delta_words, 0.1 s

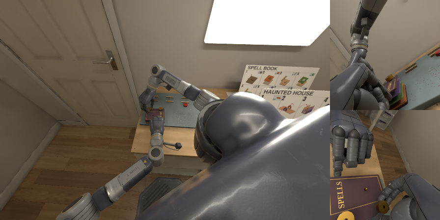R -99 559 452, 1 100 0, -67 1 -74, 19, tips 14 30 124, 24 63 125, 6 63 125, -10 40 65, -21 39 58. L -27 575 364, -2 73 68, 2 68 -73, 0, tips 21 -44 80, 18 -47 124, 6 -43 74, -10 -40 66, -22 -39 60. Base. Head -41 52. Camera 627, 0 79 62, 100 0 0

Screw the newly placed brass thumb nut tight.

R right 1 near 2 cw 25 tipleft 1 close 19t503510497i499495498m500497498r500500497l500500498 L right 1 open 1t500500500i500499500m500500500r500500500l500500501 B500500500 E500500
